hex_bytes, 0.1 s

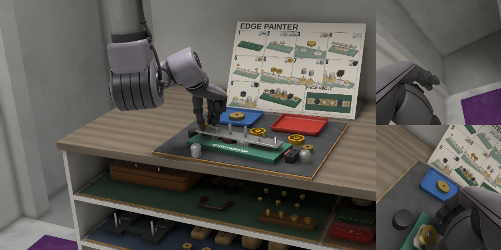R 19 534 1395, 0 100 0, 58 0 81, 27, tips 15 24 125, 22 68 125, 5 65 125, -12 41 57, -27 39 52. L -718 369 1670, 0 100 0, -11 0 -99, 96, tips 15 12 123, 26 -105 124, 5 -106 125, -16 -106 122, -40 -102 103. Base. Camera 599, -2 36 93, 100 7 0

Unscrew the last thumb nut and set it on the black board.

8108857FB8008008009E67FF7F07F77F47FE7F38008008008007F38268007F3826800800800800800800000800800800800800800800800800800800800800800800800800800
